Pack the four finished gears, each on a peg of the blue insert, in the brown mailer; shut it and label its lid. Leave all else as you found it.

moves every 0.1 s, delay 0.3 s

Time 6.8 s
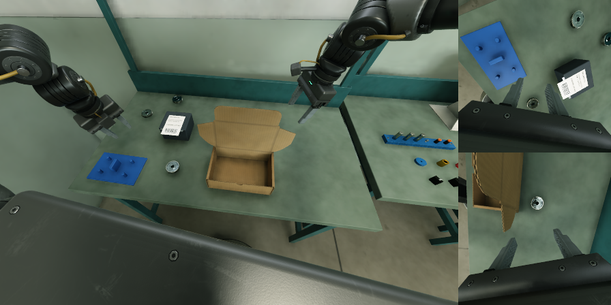C556 R553606358478597504485492599075e596516300 L401618345504597525581482556045e352541290

R462550501495503506500 L471529480505536511500e485529456
R465548500497496505500 L474526481505528509500
R471540500499489504500 L479520485504516505500
R479530499501486503500 L485515490
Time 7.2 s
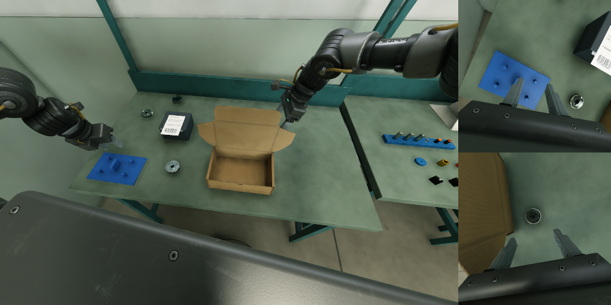C556 R542624361470595500501500600075e592530307 L391628338505595530600494505045e346552277

R489516500502490502500 L492508495
R496506500
L501499499
hold
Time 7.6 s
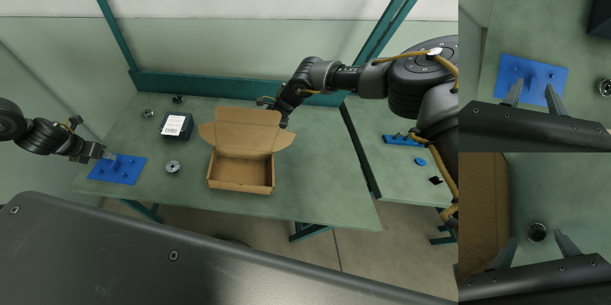C556 R532638361466594495488501599075e582543312 L383636332505594533599500485045e343560263

hold
hold
L500510501501500500500
L500519502
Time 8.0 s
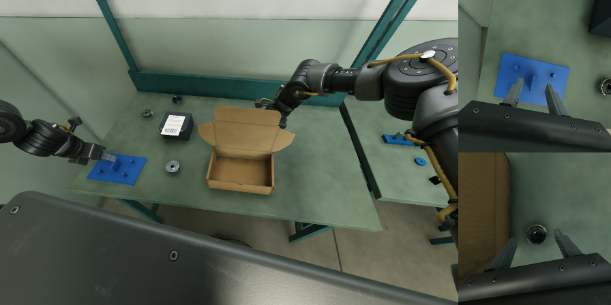C556 R531639361466594495486500599075e581544312 L383636332505594533599500485045e343561262

L500527501e500494506
L500527501e501492509
L500526500e501493510
L500521500501500500460e501495508
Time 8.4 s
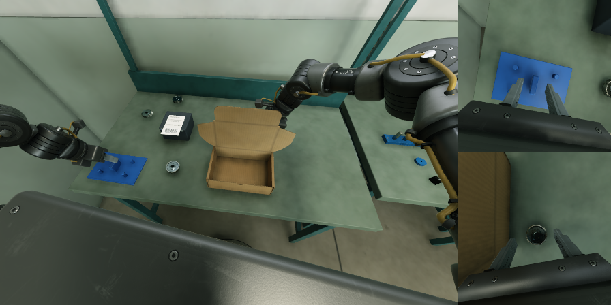C556 R531639361466594495487500599075e581544312 L383641333505594534599500485045e343560262

L500514499501500500460e501495506
L500506499500500500460e500497503
L500501500500500500466
hold
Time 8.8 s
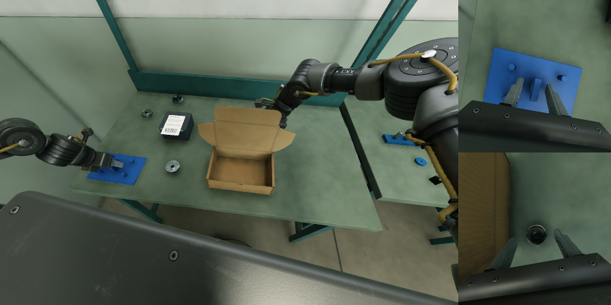C556 R531639361466594495487500599075e581544312 L383651332505594534599500485034e343557267

hold
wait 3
L502490500
L504478499500501500500
L509464499499500500500
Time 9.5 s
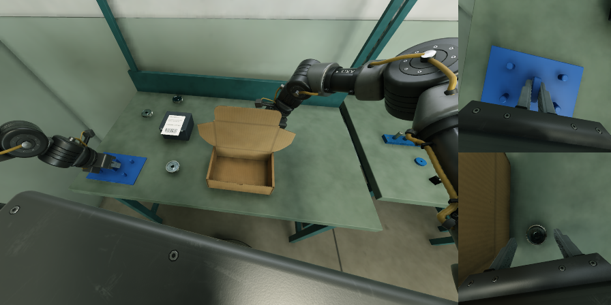C556 R531639361466594495487500599075e581544312 L383651333505594534599500485014e344557267

L516456498497499500500
L530457499495498501500
L542464499494498502500
L552476500492497502500
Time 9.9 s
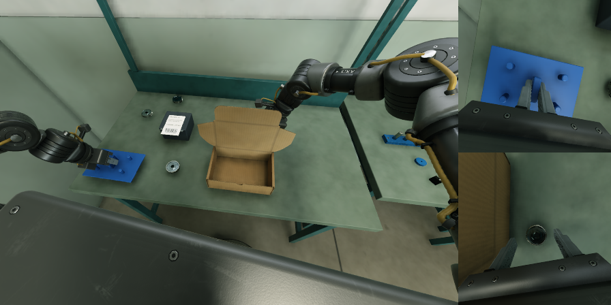C556 R531639361466594495487500599075e582544312 L386640332505594533599500485014e343556266

L557486499491497502500
L560492498491497501500e542475579
L561494497492497501500e550466576
L559493496492497501500e555462568
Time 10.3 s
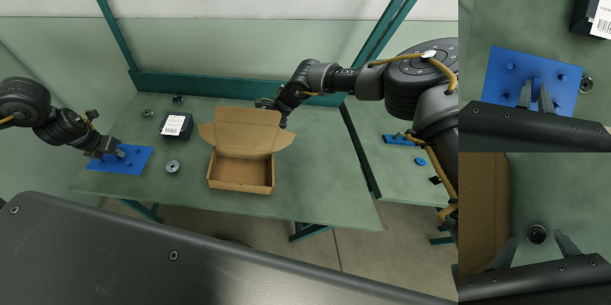C556 R531639361466594495487500599075e581544312 L401630332503597526599500489014e347552280

L558493495493497501500e560467560
L559493494494498501500e567469554
L559493493496498501500e569472547
L559493492497499500500e569478539
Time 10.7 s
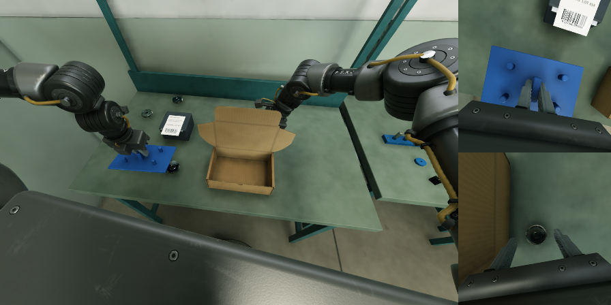C556 R531639361466594495487500599075e581544312 L424628331500599515600501493014e365541310

L558494491498500500500e567484532
L558493490e567486526
L558493488501502500500e570488521
L558493487502502499500e571487514
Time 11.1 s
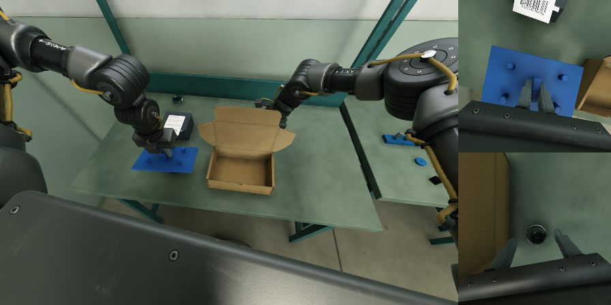C556 R531639361466594495487500599075e581544312 L446625329498599510600502495014e391531329

L559493486503503499500
L558493486504503499500
L557493486505503499500
L558496488506503499500
